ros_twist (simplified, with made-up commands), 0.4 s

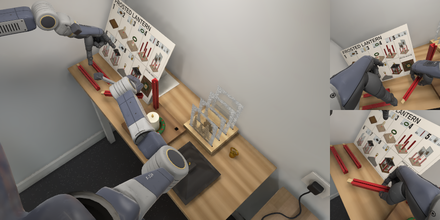R 493 224 94, -9 28 -96, 93 36 1, 5, tips 15 31 124, 17 58 126, 7 45 63, -10 42 56, -22 42 51. L 496 329 245, 1 -26 -97, -100 -3 -1, 71, tips 15 12 123, 15 -104 124, 6 -44 74, -10 -40 66, -21 -39 60. Base. Camera 138 -306 900, 42 36 -83, 67 -74 1

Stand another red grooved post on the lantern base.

right_twist: {linear: {x: -0.025, y: -0.032, z: 0.070}, angular: {x: -0.37, y: -0.25, z: 0.89}}
right_gripper: {position: 0.000}
right_thumb: {thumb_x: 0.000, thumb_y: 0.000, thumb_z: 0.000}
right_index: {index_x: 0.000, index_y: 0.000, index_z: 0.000}
right_middle: {middle_x: 0.000, middle_y: 0.000, middle_z: 0.000}
right_ring: {ring_x: 0.000, ring_y: 0.000, ring_z: 0.000}
right_little: {little_x: 0.000, little_y: 0.000, little_z: 0.000}
left_twist: {linear: {x: 0.000, y: 0.000, z: 0.000}, angular: {x: 0.00, y: 0.00, z: 0.00}}
left_gripper: {position: 0.071}
left_thumb: {thumb_x: 0.000, thumb_y: 0.000, thumb_z: 0.000}
left_index: {index_x: 0.000, index_y: 0.000, index_z: 0.000}
left_middle: {middle_x: 0.000, middle_y: 0.000, middle_z: 0.000}
left_ring: {ring_x: 0.000, ring_y: 0.000, ring_z: 0.000}
left_little: {little_x: 0.000, little_y: 0.000, little_z: 0.000}
cmd_vel: {linear: {x: 0.000, y: 0.000}, angular: {z: 0.000}}
